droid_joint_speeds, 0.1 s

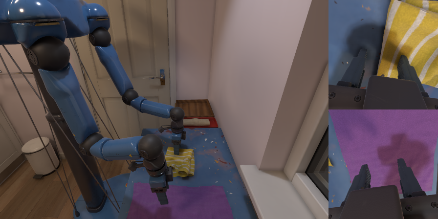R joints 27 6 110 4 -109 -25, 447 -384 936, 14 0 -99, 0 -100 0, 50. L joints -30 21 71 2 -92 21, 496 -34 833, -1 -3 -100, -16 -99 3, 57. Torso joints 743. Base. Camera 497 -780 1504, -7 87 -48, 100 6 -5

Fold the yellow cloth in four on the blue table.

[-0.01, 0.00, 0.00, 0.00, 0.00, 0.00, 0.46, -0.01, 0.02, -0.03, 0.00, 0.01, 0.01, 0.46, 0.000, 0.000, 0.000, 0.00]
